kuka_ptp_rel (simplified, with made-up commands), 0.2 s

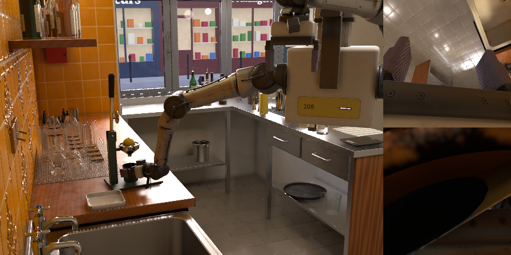R joints 20 76 -117 62 17 -64 2, 11 -875 65, -18 -97 -17, 98 -19 0, 94. L joints 125 -3 -110 50 130 -97 49, 579 -42 604, 0 0 -100, 0 -100 0, 94. Torso joints 594. Camera 1596 142 684, -89 -39 -22, -40 92 -2

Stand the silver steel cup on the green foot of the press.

R: PTP_REL {A1 0.32, A2 0.45, A3 0.14, A4 1.45, A5 -0.32, A6 -1.06, A7 -0.02}
